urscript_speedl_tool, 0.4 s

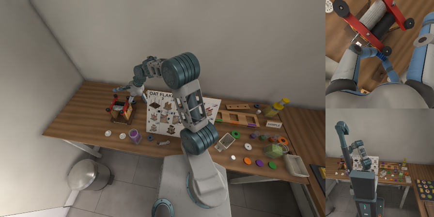R -214 618 519, -43 90 6, 17 1 99, 24, tips 0 -21 157, 119 0 143, 0 22 156, -118 0 143. Base. Head 10 55. Camera 767, 0 82 57, 100 0 0

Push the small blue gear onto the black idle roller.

speedl(in_tool([-0.046, -0.041, 0.011, 0.51, 0.07, 0.28]), a=5)
rq_move(244)
set_thumb([0.000, 0.016, -0.008])
set_index([-0.020, 0.000, 0.017])
set_middle([0.000, -0.024, -0.013])
set_ring([0.019, 0.000, 0.014])
set_base([0.000, 0.000, 0.000])
set_head([0.00, 0.00])
